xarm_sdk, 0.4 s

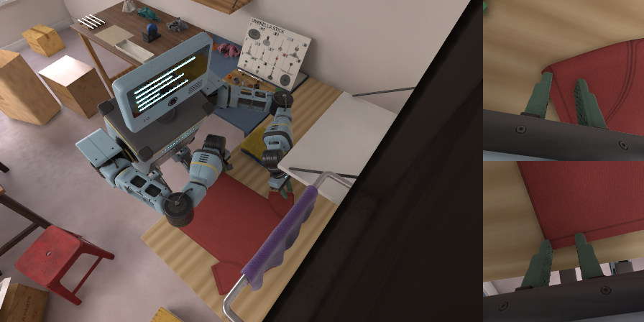R 284 91 818, 1 -1 -100, 9 -100 1, 30. L 580 213 817, 42 5 -91, 10 -99 -1, 30. Base. Camera 848 -311 1854, -42 40 -81, 73 68 -4
right.set_servo_cartesian([283.7, 91.0, 817.6, 179.5, -0.3, 5.3])
right.set_gripper_position(232)
left.set_servo_cartesian([580.0, 212.8, 817.1, -179.4, -25.1, 5.7])
left.set_gripper_position(229)
base.move(0.0, 0.0, 0.0)

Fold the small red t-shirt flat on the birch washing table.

right.set_servo_cartesian([283.8, 91.0, 813.5, 179.6, -0.3, 5.3])
left.set_servo_cartesian([580.0, 213.0, 812.9, -179.5, -25.1, 5.8])
base.move(-0.2, 0.0, 0.0)
